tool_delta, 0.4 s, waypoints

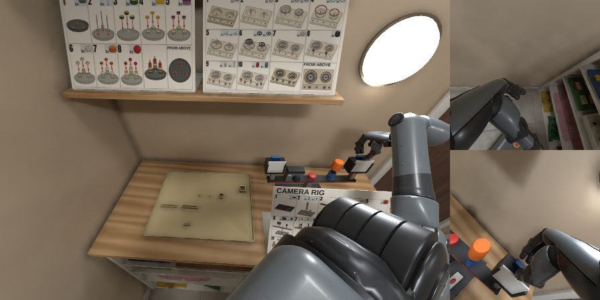R 570 482 513, 4 100 3, -10 -3 99, 19, tips 17 28 124, 25 64 124, 6 65 125, -13 42 57. L -358 931 -129, 41 60 69, 81 -59 3, 96, tips 17 13 122, 29 -106 123, 6 -107 125, -18 -107 121. Base. Head -40 42. Camera 1657, 0 67 74, 100 0 0

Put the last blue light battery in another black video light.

R473464456500500500524t500486500i502516500m500515499r500499507 L500499500500500500500 B500500500
